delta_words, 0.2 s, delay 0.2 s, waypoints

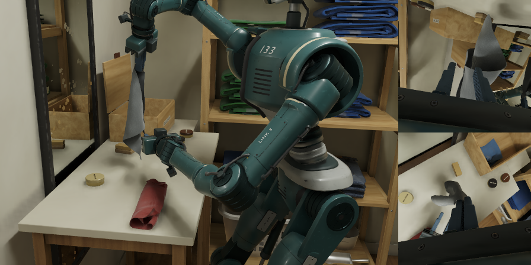R -185 196 1320, -15 88 46, 44 -35 82, 2. L -140 412 1261, -36 8 93, -93 2 -36, 32. Base. Camera 542, 1 30 95, 100 -2 0

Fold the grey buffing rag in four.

R right 0 tipaway 0 close 2 L left 1 away 2 cw 1 tipleft 1 B500500500
